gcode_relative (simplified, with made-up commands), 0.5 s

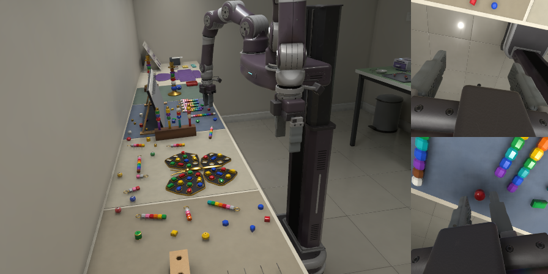R 241 -543 39, 0 1 -100, 60 -80 -1, 30. L 162 491 241, 0 0 -100, 0 -100 0, 94. Base. Camera 470 1239 599, -10 -91 -40, -99 14 -6

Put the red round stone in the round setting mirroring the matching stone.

T1 G91 G1 X-0.2 Y-0.8 Z-20.9 A0.0 B0.0 C0.8 S30.2
